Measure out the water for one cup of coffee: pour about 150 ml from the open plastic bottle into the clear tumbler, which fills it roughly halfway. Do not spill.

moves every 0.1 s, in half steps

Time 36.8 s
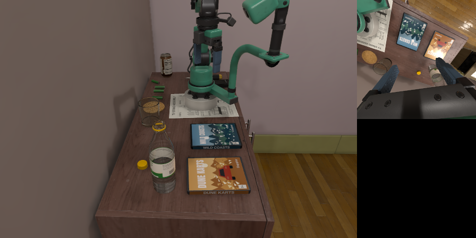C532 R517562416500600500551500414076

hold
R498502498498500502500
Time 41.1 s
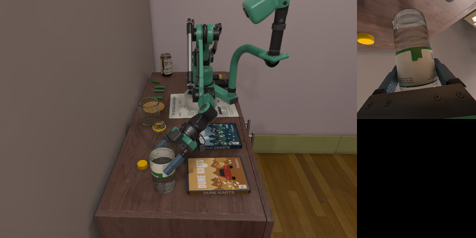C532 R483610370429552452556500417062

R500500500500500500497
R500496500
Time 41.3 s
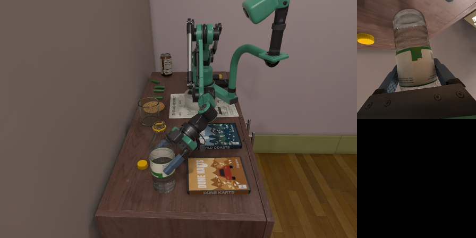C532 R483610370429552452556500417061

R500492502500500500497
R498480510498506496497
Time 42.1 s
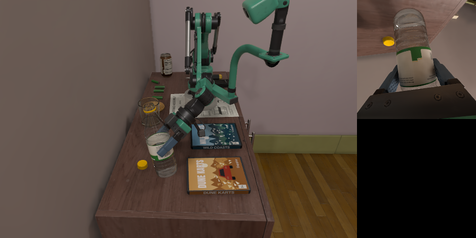C532 R481604382430563466532485407059

R492500546487530481497
R492502546485530481497
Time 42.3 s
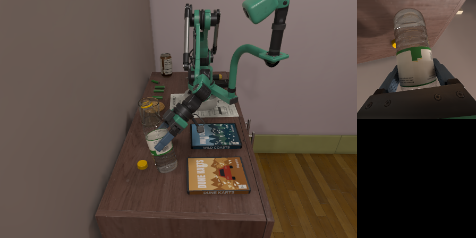C532 R480605387431566470521479405059

R490502546485528481497
R490502546485530481497
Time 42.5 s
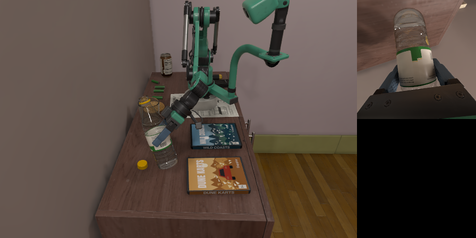C532 R479605392433569474509472404059

R492502546483530481497
R492502546481530483497
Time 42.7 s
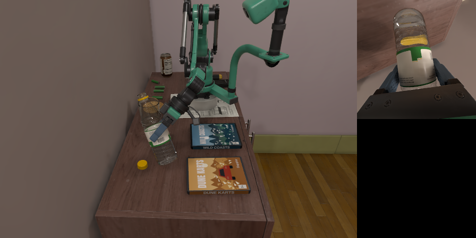C532 R478605397435573477496466406059

R492502544481528485497
R490502546479530485497
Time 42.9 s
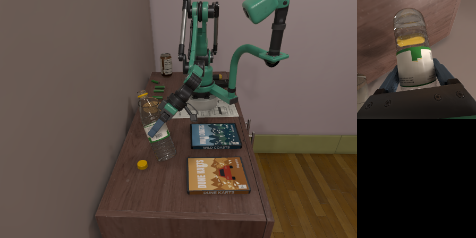C532 R477606402437575478485461409059

R490502546479530485497
R492500542477528485500
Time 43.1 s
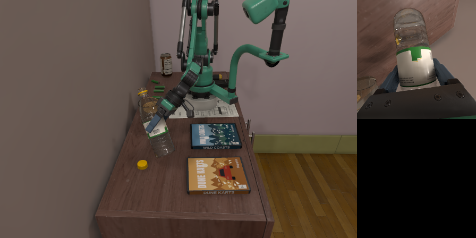C532 R476606407439577479472455415059

R492502540475526487497
R492502538475526487500
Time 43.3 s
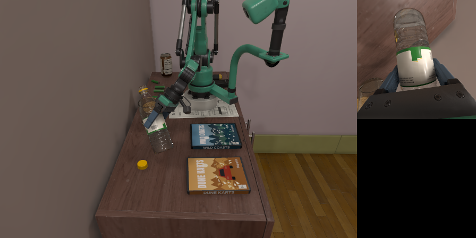C532 R475606411441578478462449422059

R494502536473524487500
R494500534469522489500
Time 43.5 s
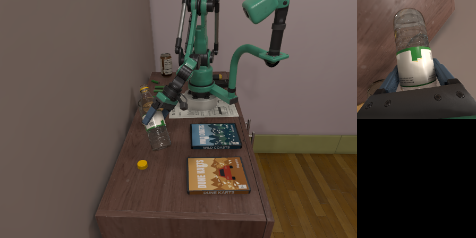C532 R474606415443578476453444431059

R493500530467520489500
R495500524467516489500
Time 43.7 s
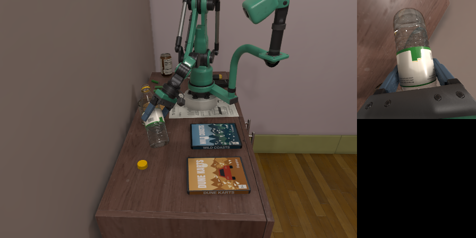C532 R473607418443577471446439442059

R497500518466514492500
R499500512470510493500
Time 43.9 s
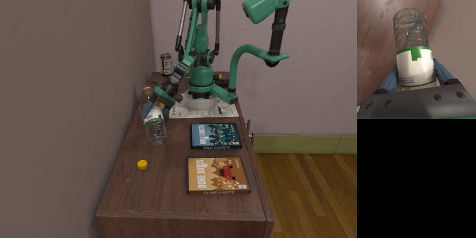C532 R473607420444575465441434453059

R498500508472506493500
R498500502480502495500
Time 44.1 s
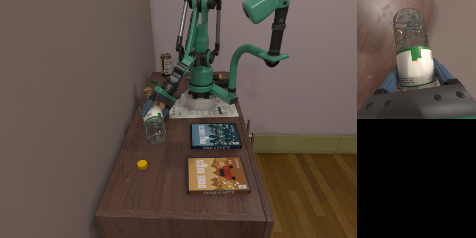C532 R473607421445573458439431461059

R500498500486502497500
hold
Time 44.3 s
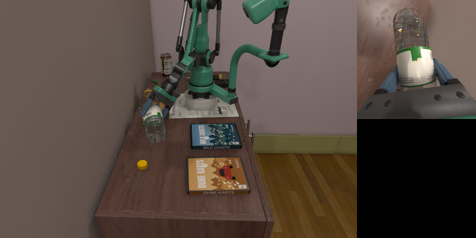C532 R473607421446571455437430465059

hold
hold
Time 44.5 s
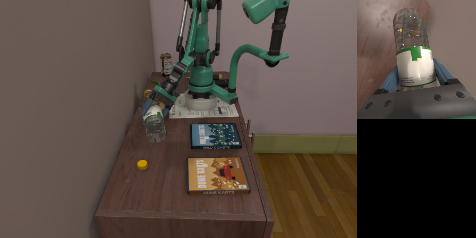C532 R473607421446571454437430466059

R500498498494498498500
R500498496488498497500
